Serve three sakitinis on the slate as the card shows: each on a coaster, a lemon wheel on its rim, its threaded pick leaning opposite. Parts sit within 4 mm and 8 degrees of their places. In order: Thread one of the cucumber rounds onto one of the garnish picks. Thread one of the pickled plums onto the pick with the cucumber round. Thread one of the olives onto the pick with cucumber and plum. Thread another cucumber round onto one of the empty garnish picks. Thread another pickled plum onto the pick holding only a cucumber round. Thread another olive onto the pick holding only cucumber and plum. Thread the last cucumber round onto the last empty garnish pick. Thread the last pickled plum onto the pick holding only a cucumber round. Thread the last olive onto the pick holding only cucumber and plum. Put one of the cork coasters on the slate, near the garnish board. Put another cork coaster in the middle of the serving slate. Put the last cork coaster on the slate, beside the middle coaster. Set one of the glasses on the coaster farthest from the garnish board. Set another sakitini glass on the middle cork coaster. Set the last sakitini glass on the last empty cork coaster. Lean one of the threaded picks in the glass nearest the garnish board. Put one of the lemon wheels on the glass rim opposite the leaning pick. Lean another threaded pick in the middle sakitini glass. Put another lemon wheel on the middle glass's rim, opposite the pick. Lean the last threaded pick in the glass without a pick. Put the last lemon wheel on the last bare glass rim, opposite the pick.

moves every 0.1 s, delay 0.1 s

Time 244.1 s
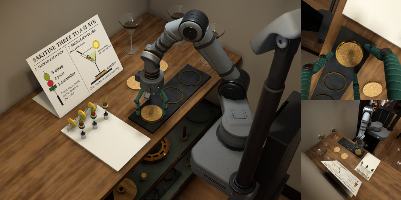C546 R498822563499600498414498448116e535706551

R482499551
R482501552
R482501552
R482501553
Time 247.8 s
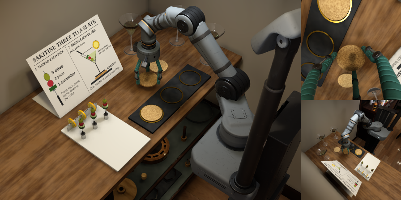C546 R501818601499600501415500448094e540711566

R545507475
R542512477
R532512483
R521510488
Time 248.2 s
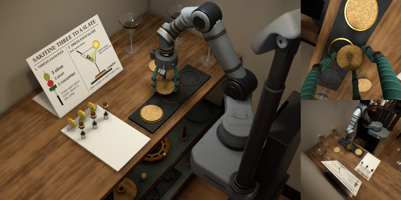C546 R519822591500600501415500448094e551706562

R511506494
R505503497
hold
hold
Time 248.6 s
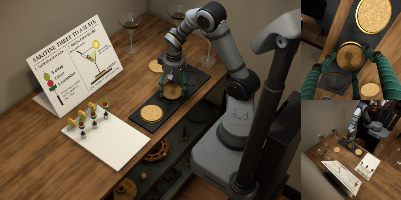C546 R524824588500600500414500448094e552705562

hold
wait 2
R500506501498500501500
R500512501497500501500
R500512501
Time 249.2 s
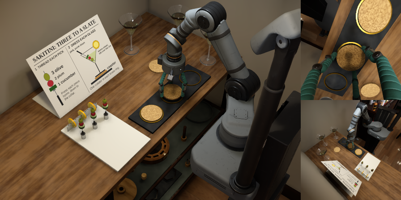C546 R524826588500600498414499448094e551707564

R500509500
R500505499
hold
hold
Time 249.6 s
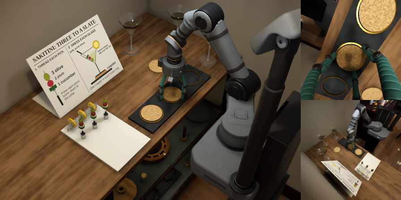C546 R524829588499600498414498448094e550708565

R500500501500500500500
hold
hold
hold
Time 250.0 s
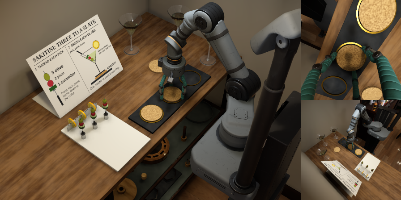C546 R524829589499600498414498448094e550708565

R500501500500500500522
hold
R500500500
hold
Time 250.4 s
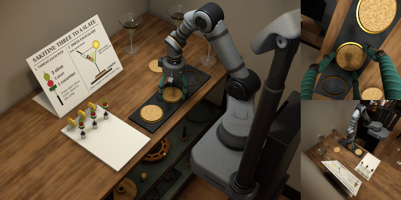C546 R524829589499600498414498448110e550708565

hold
hold
hold
R499492502499500500500
R498481505
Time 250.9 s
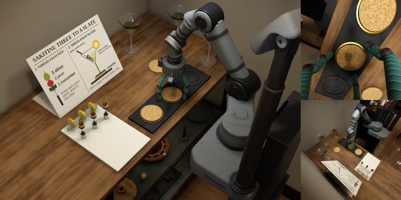C546 R524829589499600498414498448116e551708565

R495481520
R490488538
R486496550500500499500
R485500553
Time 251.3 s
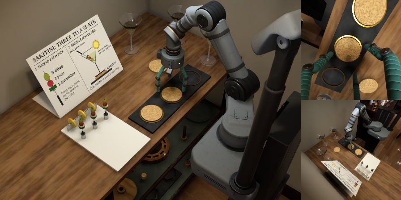C546 R521822600499600497414498448116e549710570

R485501553502500500500
R486501553
R486501553502500500500
R485502553
